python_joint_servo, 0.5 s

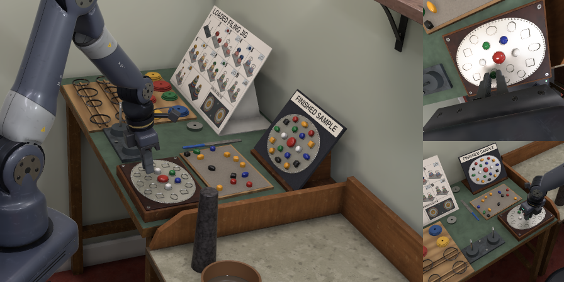R joints 15 33 107 -8 32 35, 441 -123 71, 13 -11 -99, -69 -72 -1, 14. Torso joints 505. Camera -943 -818 972, 83 32 -47, 39 -92 7
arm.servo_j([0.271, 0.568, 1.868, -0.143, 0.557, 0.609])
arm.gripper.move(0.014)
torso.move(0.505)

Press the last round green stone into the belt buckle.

arm.servo_j([0.273, 0.573, 1.875, -0.145, 0.548, 0.609])
arm.gripper.move(0.000)
